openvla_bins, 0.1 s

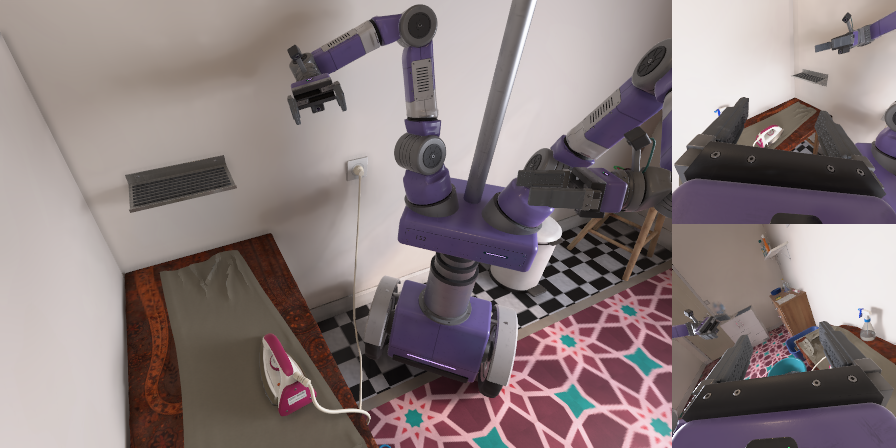R -36 -250 841, 19 67 -72, -96 28 1, 94. L 331 -63 651, -97 -6 24, 24 -38 89, 94. Camera 1526, 0 -78 -62

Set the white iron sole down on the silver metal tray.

128 128 128 128 128 128 255 128 128 128 128 128 128 255
